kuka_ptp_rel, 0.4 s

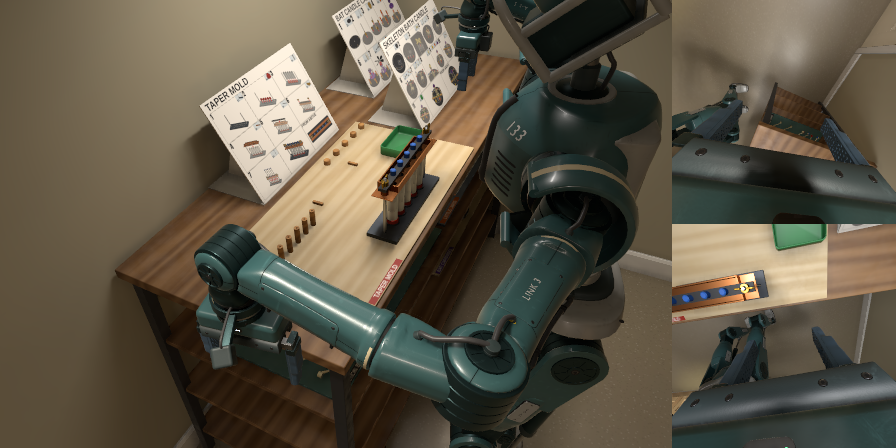R joints 101 109 -68 135 -69 114 41, 211 -407 1149, 1 1 -100, -19 -98 -1, 76. L joints 104 72 -94 89 -86 100 -77, 451 449 1108, 0 0 -100, 100 -8 0, 110. Torso joints 460. Base. Camera 202 854 1742, 21 -73 -65, -97 -23 -5

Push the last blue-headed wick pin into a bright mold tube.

R: PTP_REL {A1 -1.59, A2 1.67, A3 2.70, A4 0.17, A5 1.32, A6 0.55, A7 0.42}
R: GRIP(100.0)
L: PTP_REL {A1 0.01, A2 0.12, A3 -0.01, A4 0.20, A5 -0.01, A6 -0.04, A7 0.07}
